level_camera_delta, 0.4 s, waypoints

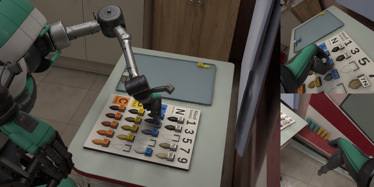R -196 622 549, 0 100 0, 97 0 -26, 96, tips 15 -12 123, 21 106 124, 4 106 125, -13 107 122, -28 104 102. L 85 904 1003, 19 97 -17, -26 -12 -96, 10, tips 16 -29 124, 16 -62 126, 7 -45 63, -10 -43 56, -22 -41 51. Base. Camera 950, 1 62 79, 100 -2 0

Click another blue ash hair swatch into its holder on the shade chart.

R500500500 L500511502502499501490t503478492i503522491m500500500r500501500l501500501 B500500500
